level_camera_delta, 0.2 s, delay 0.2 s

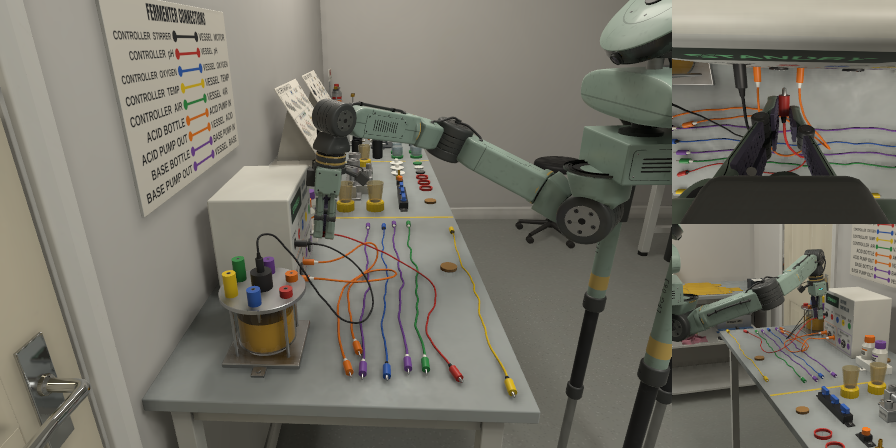R -41 385 929, -13 99 1, 7 0 100, 13. Base. Camera 528, -1 37 93, 100 4 0

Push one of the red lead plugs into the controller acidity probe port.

R492501503500500501487 B500500500
